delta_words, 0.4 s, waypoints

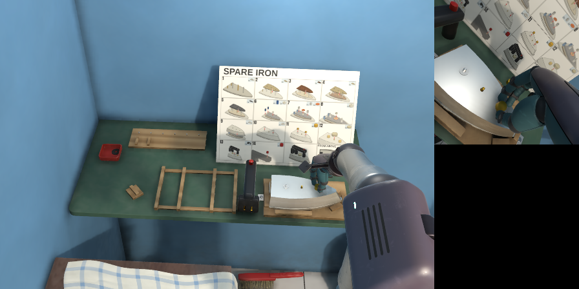R 288 1093 1029, 0 100 0, -16 0 99, 13, tips 15 33 125, 24 62 126, 6 60 125, -10 40 66, -21 39 59. Base. Camera 2014, 0 67 74, 100 0 0

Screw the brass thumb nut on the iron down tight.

R up 1 away 1 ccw 8 close 13t500509497i499494498m500496498r500500499l500500499 B500500500
